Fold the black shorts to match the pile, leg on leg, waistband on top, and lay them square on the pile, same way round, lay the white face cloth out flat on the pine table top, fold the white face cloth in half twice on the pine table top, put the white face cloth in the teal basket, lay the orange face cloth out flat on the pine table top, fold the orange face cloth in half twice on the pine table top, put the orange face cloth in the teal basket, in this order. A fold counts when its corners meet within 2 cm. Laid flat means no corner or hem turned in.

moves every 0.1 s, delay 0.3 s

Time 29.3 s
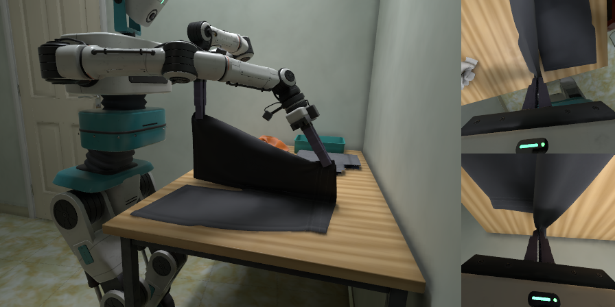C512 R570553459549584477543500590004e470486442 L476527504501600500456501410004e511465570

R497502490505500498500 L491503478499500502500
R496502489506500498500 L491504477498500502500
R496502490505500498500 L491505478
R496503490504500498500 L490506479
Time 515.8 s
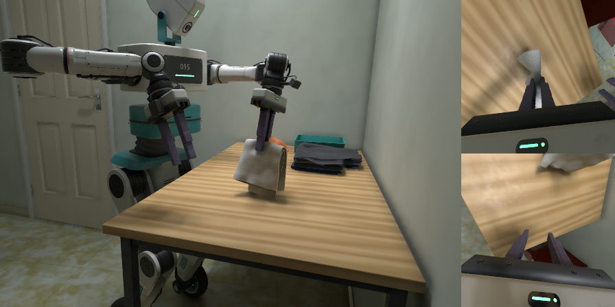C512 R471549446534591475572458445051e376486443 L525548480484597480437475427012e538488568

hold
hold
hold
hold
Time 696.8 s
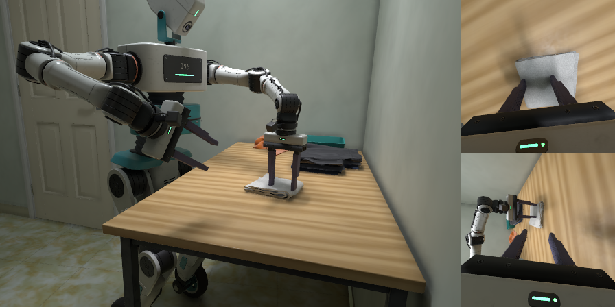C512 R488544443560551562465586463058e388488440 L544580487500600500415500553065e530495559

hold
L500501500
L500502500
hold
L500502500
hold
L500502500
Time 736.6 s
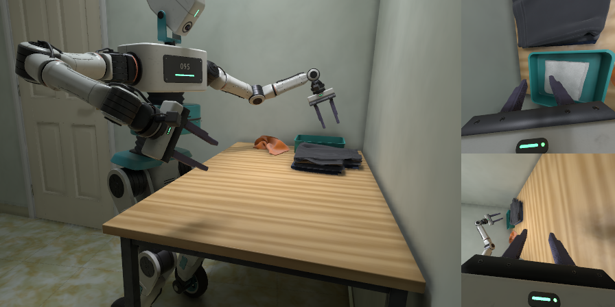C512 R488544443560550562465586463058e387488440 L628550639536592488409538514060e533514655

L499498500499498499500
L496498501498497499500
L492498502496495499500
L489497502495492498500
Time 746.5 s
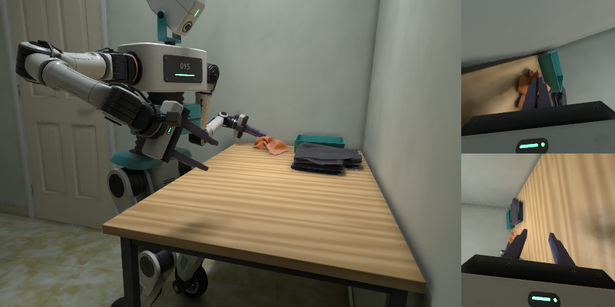C512 R488544443560550562465586463058e387488440 L552570679591534476528407475004e463562627

L500495499
L500490498499501501500
L501484495
L502479493499502500500
L503474489498503500500
L503472486498504500500
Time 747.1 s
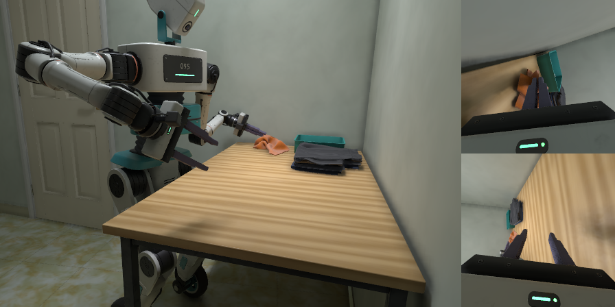C512 R488544443560550562465586463058e387488440 L552567679591535475529407475004e463562628

L502476483498507501500
L501480481498511502500
L501483478498513502500
L501486476498513502500e499494518
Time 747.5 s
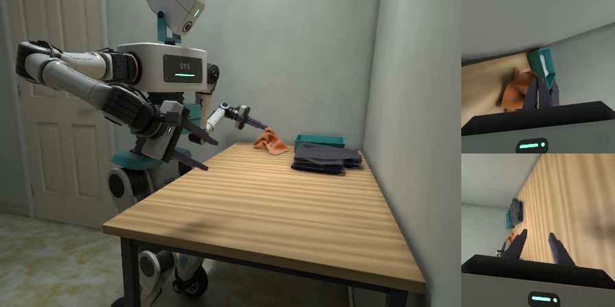C512 R488544443560550562465586463058e387488440 L553556673589535471528407476004e462561630

L501487473497513502500e494493517
L500488471498513502500e495493516
L499488470498513502500e492492516
L499489469498512502500e494492515
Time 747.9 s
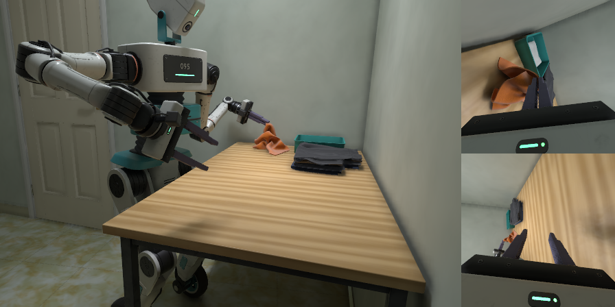C512 R488544443560550562465586463058e387488440 L554549663581537454527407473004e463559638

L499489469498512502500e501495512
L499489468498513501500e500493514
L499489468498513502500e498490518
L499489469498513502500e504492515
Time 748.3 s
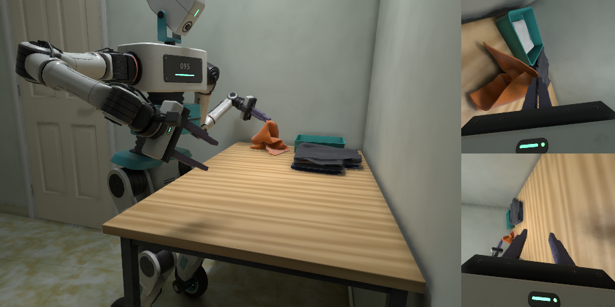C512 R488544443560550562465586463058e387488440 L553544650569538438525408471004e460556645

L499488470499513501500
L499487471500513501500
L499487471500513501500e521501505
L498488470500513500500e523501503
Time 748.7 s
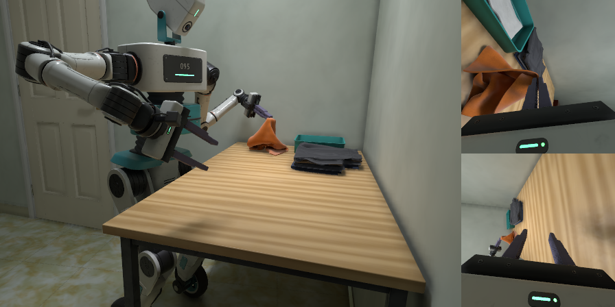C512 R488544443560550562465586463058e387488440 L553539636555538425522407469004e461552652

L498487470500513500500
L498487470501513500500
L498487470501513500500
L498487470501512500500
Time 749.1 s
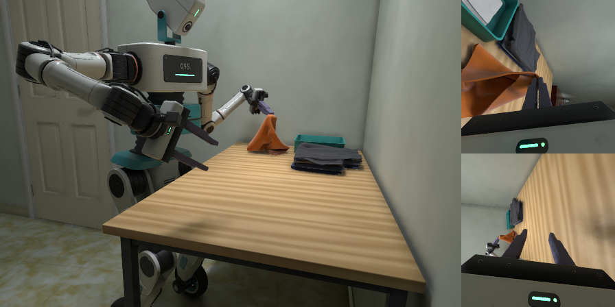C512 R488544443560550562465586463058e387488440 L552534623539539416516408465004e469552654

L498487470501512500500
L497487470500513500500
L497487470500511500500
L497486470500509500500
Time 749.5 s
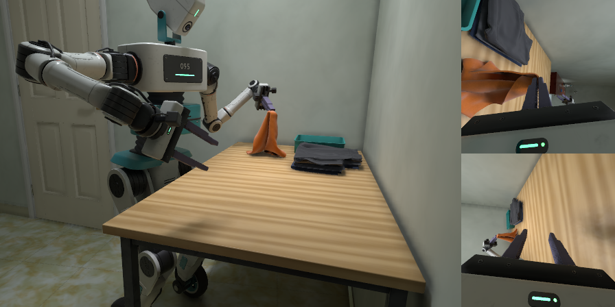C512 R488544443560550562465586463058e387488440 L551528610522540411510409461004e478549658

L496485470501506499500
L496485471501504499500
L496485471501503500500
L496484471500503500500
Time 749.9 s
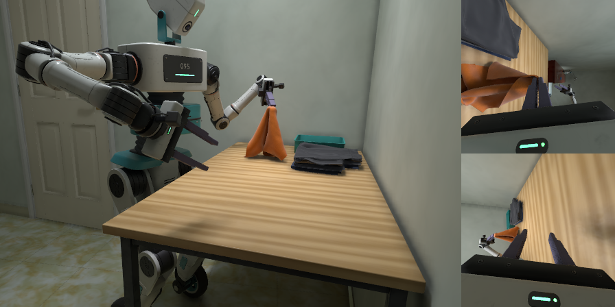C512 R488544443560550562465586463058e387488440 L549522596507541409504409459004e488546661

L495484472500503500500
L495484472501503500500
L495485471501503500500
L495485471500503500500
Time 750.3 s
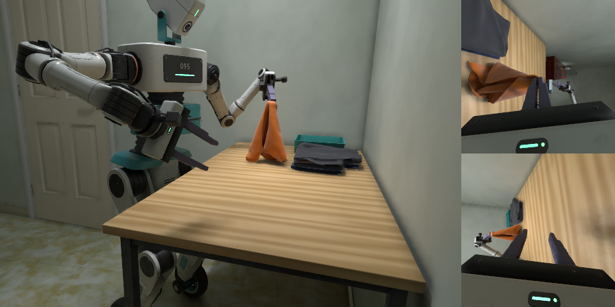C512 R488544443560550562465586463058e387488440 L547516584503543410502410457004e496542662

L495484471500503499500
L496485471501502499500
L496486471501502500500
L497486470
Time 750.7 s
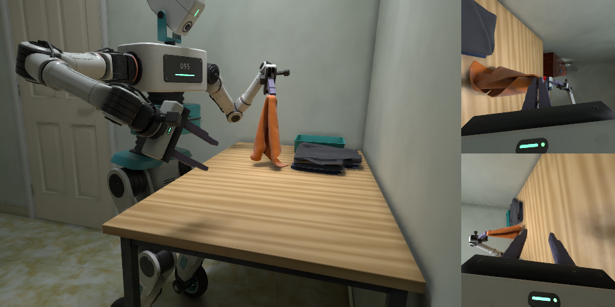C512 R488544443560550562465586463058e387488440 L545509571499545410500410455004e506536663

L498486470500500500500
L498486469500498499500
L498487469500498499500e521464502
L499487469500498500500e520458502
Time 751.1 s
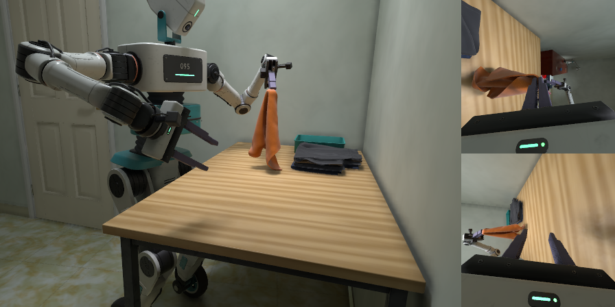C512 R488544443560550562465586463058e387488440 L543503558496546411499411454004e517525665

L500489474500498500500e516459501
L501491479499498500500e514477493
L502491480499498500500e519501479
L502490475500498500500e526511466
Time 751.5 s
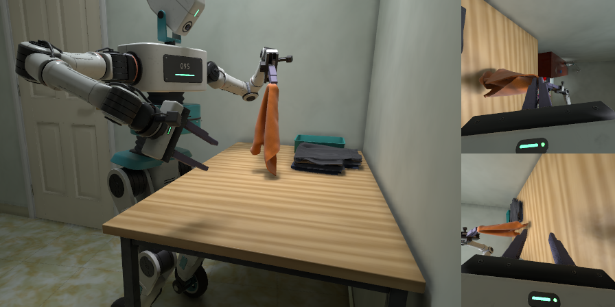C512 R488544443560550562465586463058e387488440 L542498544499548412500412452004e527508666

L502489470501498500500e529510457
L501489468501497500500e527507454
L502489469501497500500
L502489469501497499500
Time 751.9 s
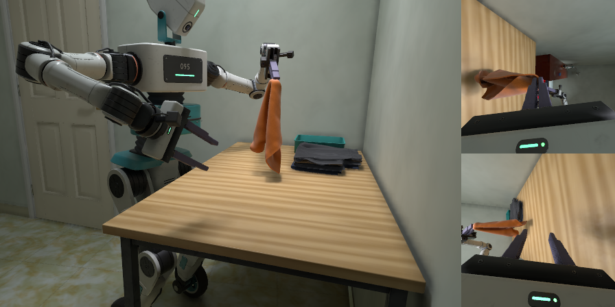C512 R488544443560550562465586463058e387488440 L543494534502548412501412452004e535504658

L503490469
L503492472500498500500
L503493476500498500500
L502494482500498500500
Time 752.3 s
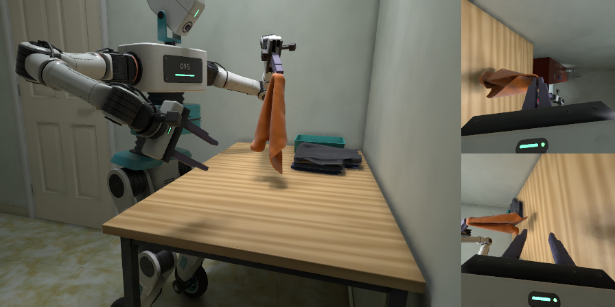C512 R488544443560550562465586463058e387488440 L543489520505550413503413451004e545506637

L501496488
L501498494500499500500
hold
hold
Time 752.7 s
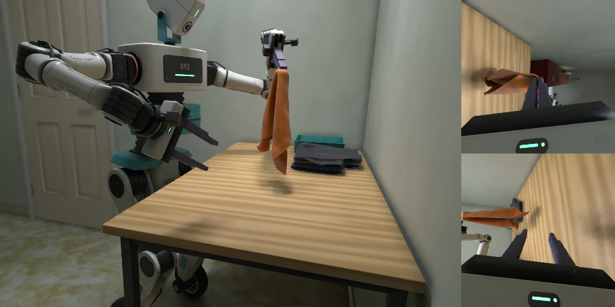C512 R488544443560550562465586463058e387488440 L544487511507550414504413450004e549504624

hold
hold
hold
hold
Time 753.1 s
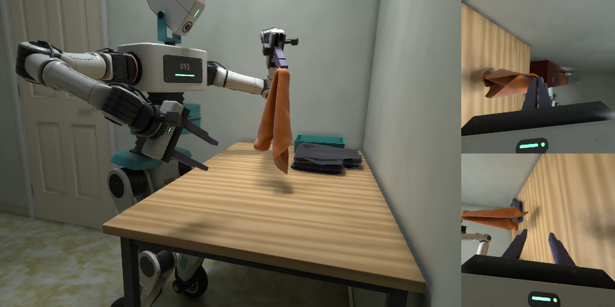C512 R488544443560550562465586463058e387488440 L544486510508550414505413450004e549503623

hold
hold
hold
hold
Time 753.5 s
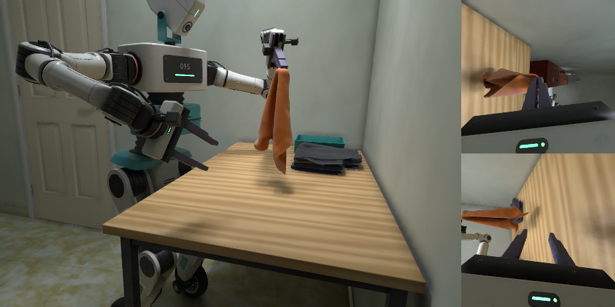C512 R488544443560550562465586463058e387488440 L544486510508550414505413450004e549503623

hold
hold
hold
hold
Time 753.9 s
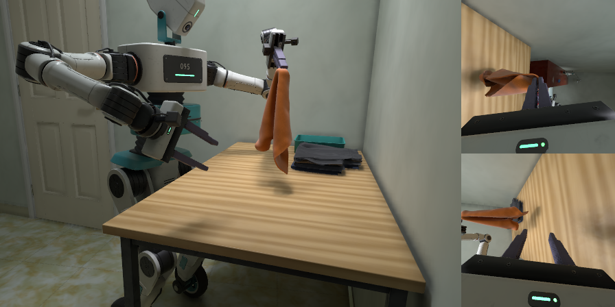C512 R488544443560550562465586463058e387488440 L544486510508550414505413450004e549503623

hold
hold
hold
hold
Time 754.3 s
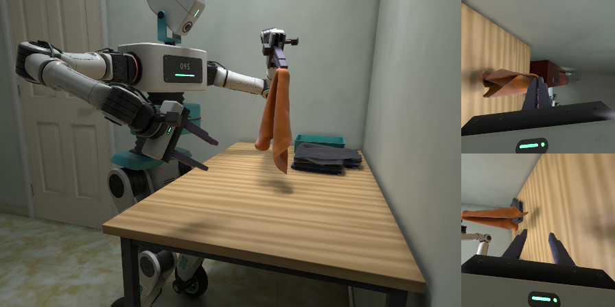C512 R488544443560550562465586463058e387488440 L544486510508550414505413450004e549503623

hold
hold
hold
hold
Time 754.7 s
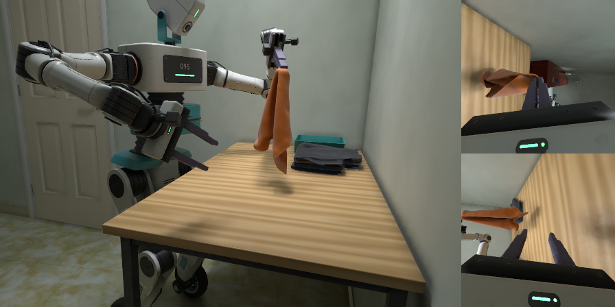C512 R488544443560550562465586463058e387488440 L544486510508550414505413450004e549503623

hold
hold
hold
hold
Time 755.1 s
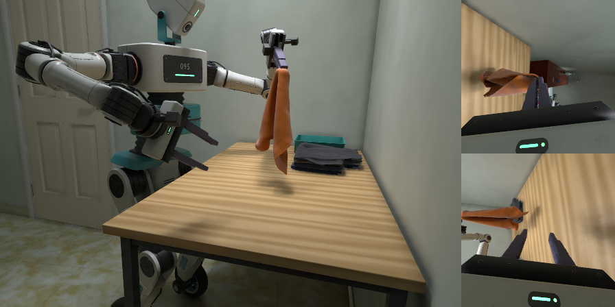C512 R488544443560550562465586463058e387488440 L544486510508550414505413450004e549503623

hold
hold
hold
hold
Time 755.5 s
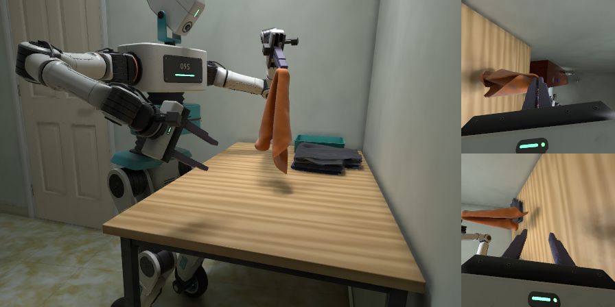C512 R488544443560550562465586463058e387488440 L544486510508550414505413450004e549503623

hold
hold
hold
hold
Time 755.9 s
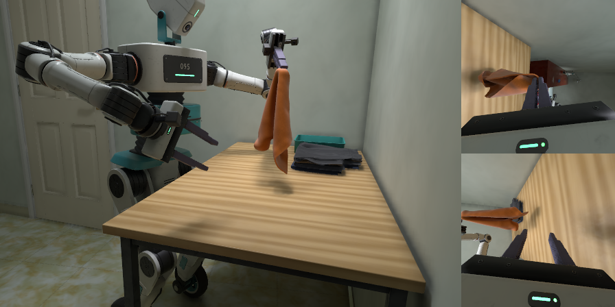C512 R488544443560550562465586463058e387488440 L544486510508550414505413450004e549503623

hold
hold
hold
hold
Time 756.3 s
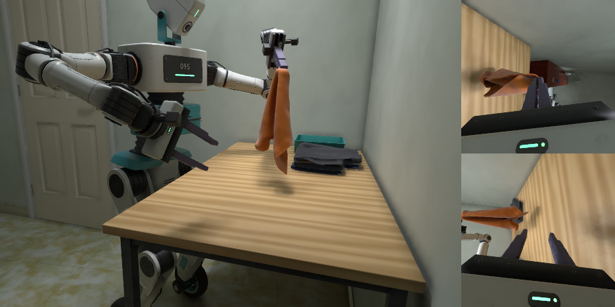C512 R488544443560550562465586463058e387488440 L544486510508550414505413450004e549503623

hold
hold
hold
hold
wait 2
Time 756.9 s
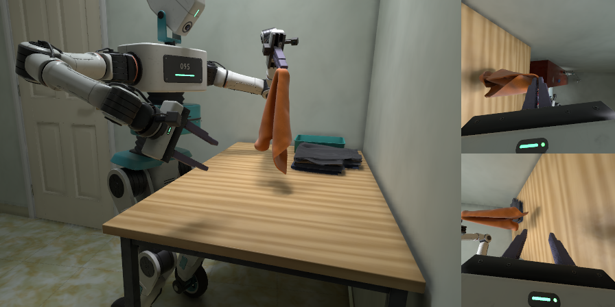C512 R488544443560550562465586463058e387488440 L544486510508550414505413450004e549503623

hold
hold
R501499501502500500500 L499498500
R502498503504500500500 L498495499501501500500
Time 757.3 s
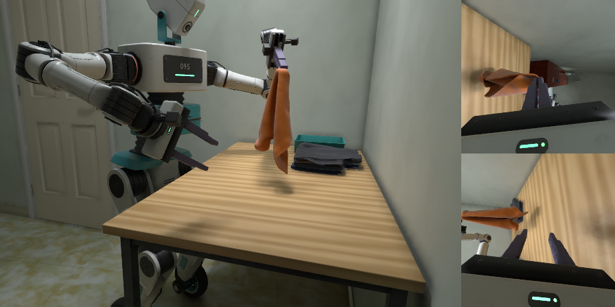C512 R488544443560550562465586463058e387488440 L544486510508550414505413450004e549503623

R503496505506499500500 L496491498501502500500
R504494506509498500500 L495489498500503500500
R505494508511498500500 L494486498500503500500
R505493510512498501500 L493484497500503500500
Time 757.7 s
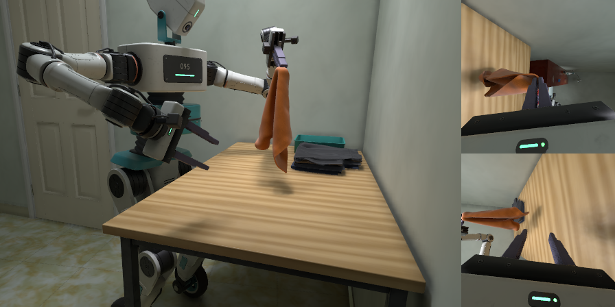C512 R489543444560548564466588467058e388489440 L544485510507550414504414450004e550503622

R505492510512498501500 L493483497500503500500
R505492509512498500500 L493483497500503500500
R505492510513498500500 L493483497500503500500
R505492510513498500500 L493483497500504500500
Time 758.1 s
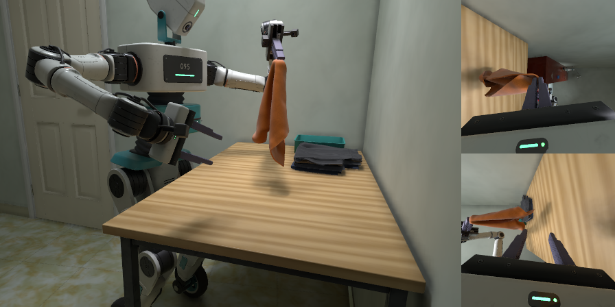C512 R491540447557537573466592481058e393491439 L541479509503550414502414450004e551499618

R505493509513498500500 L493483497500504500500
R506492509512498500497 L493484497500503500500
R506492510512498500500 L493484497499503500500
R505492510513498501500 L492483497499504500500
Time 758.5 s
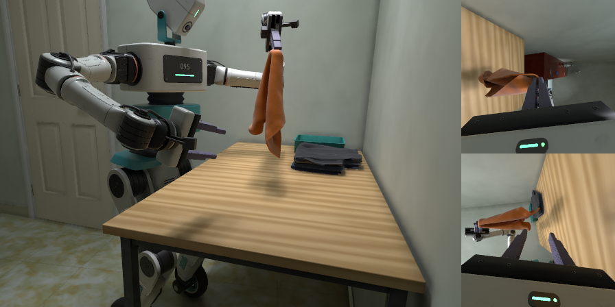C512 R493537451555522581466594498058e399495439 L538471507498550414499414450004e552495613

R505493510513498501500 L493483497500504500500
R505493510512498500500 L493483497500503499500
R505492509512498500500 L493483497500503499500
R505492509513498500500 L493483497500503500500
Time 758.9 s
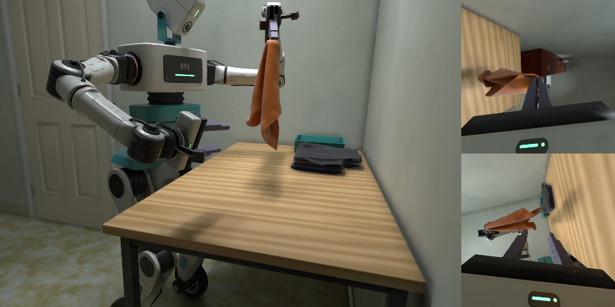C512 R496533456552506585465593515055e404499439 L535464506494550413497413450004e552491609

R506493510513498500500 L493483497500503500500
R506493510512498500500 L492484497500504500500
R505492510512498500500 L492484497500504500500
R505492509513498501500 L493483497500503500500
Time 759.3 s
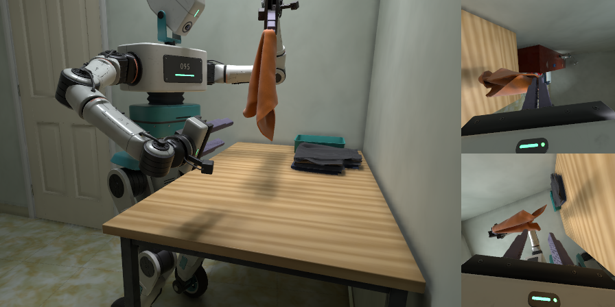C512 R498530460550490586465588531055e409503440 L532457505490550414494413450004e551485604

R505492510513498501500 L493483497500503500500
R505492509512498500500e506507504 L493483497500503500500
R506492510512498500500e508507504 L493483497499503500500
R506493510513498500497e506508505 L493483497499503500500
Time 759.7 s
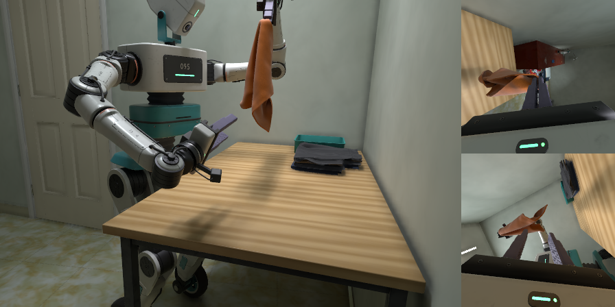C512 R501527464547474584463581546055e412508442 L528449503486550415492414450004e551479600

R505493510513498500500 L493484497500504500500
R505492509513498500500 L493484497500504499500
R505492509512498501500 L492483497500503499500
R505492510512498501500 L492483497500503500500
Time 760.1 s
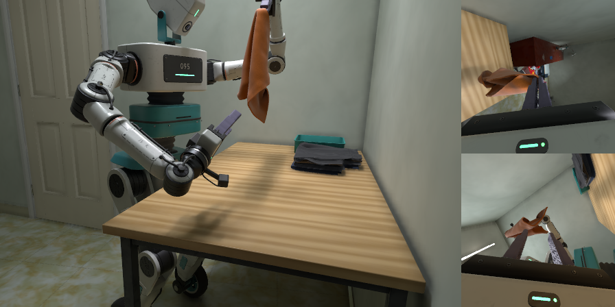C512 R503523468545458579461571559055e415512443 L525442502481550415490413451004e549474596

R505492510512498500500 L492483497500503500500
R506493509513499500500 L494483497499503500500
R506492509513498500500 L493483497499504500500
R505492509512498501500 L493484497500504500500
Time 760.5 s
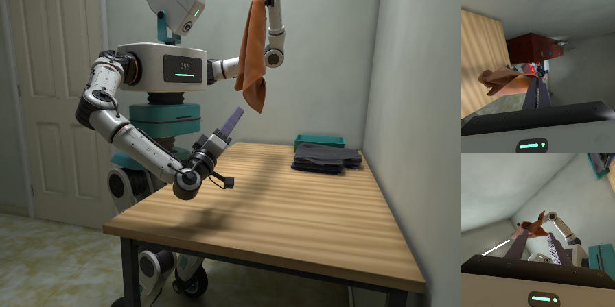C512 R505520472543444571459558570052e417516445 L522435501477550417487414451004e547468592

R504493509511498501500 L493486497500503500500
R504495507509499500500 L494488498
R503496505507499500500 L496490498499501499500
R502497504505499500500 L498493499
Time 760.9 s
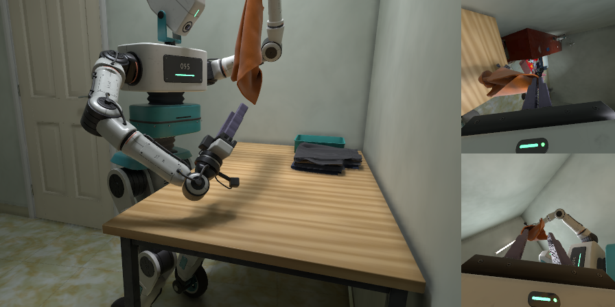C512 R508516476541432561457544579052e419520448 L519428500472550418484414452004e544462588

L499497499500501500500
hold
hold
hold
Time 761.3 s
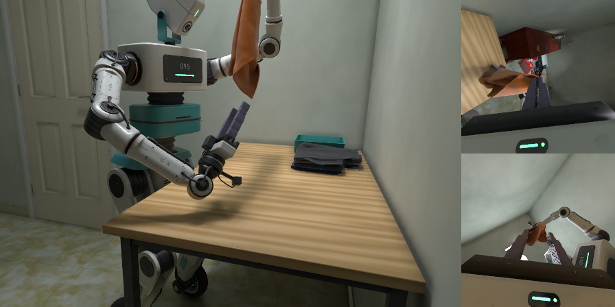C512 R509515479540426554455536582052e420523449 L517424499472550418483413453004e542458587

hold
hold
hold
hold
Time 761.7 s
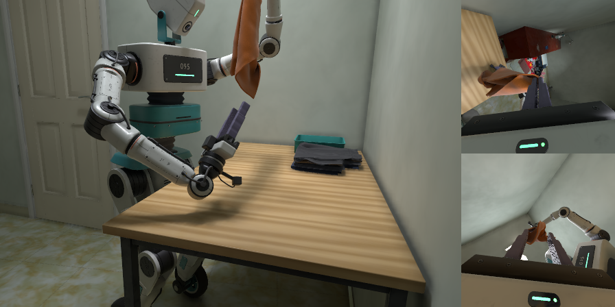C512 R509515479540426555455536582052e420523449 L517424499471550418483413453004e541458586

hold
hold
hold
hold
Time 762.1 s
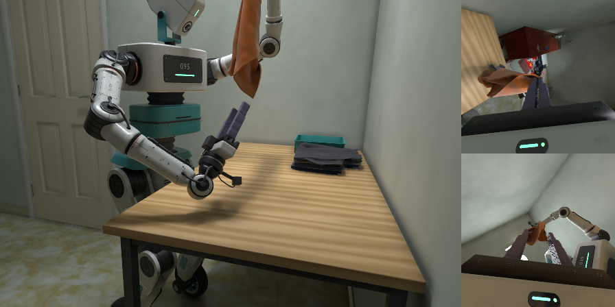C512 R509515479540426555455536582052e420523449 L517424499471550418483413453004e541458586

hold
hold
hold
hold
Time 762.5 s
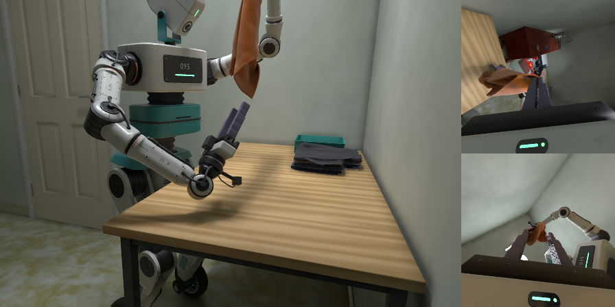C512 R509515479540426555455536582052e420523449 L517424499471550418483413453004e541458586

hold
hold
hold
hold
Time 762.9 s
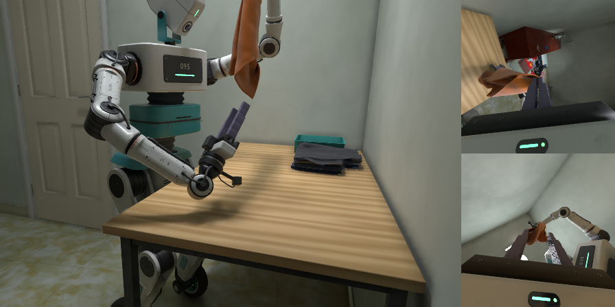C512 R509515479540426555455536582052e420523449 L517424499471550418483413453004e541458586

hold
hold
hold
hold
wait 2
